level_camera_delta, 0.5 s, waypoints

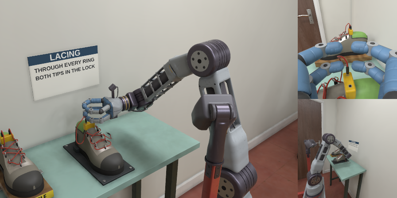R -231 508 975, -85 1 -52, -52 0 85, 12, tips 18 -14 130, 18 14 131, -18 14 130, -18 -14 130. Base. Camera 697, 1 41 91, 100 -2 0

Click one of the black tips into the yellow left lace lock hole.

R501500499500500501491t500505500i500495500m500495500r500505500 B500500500
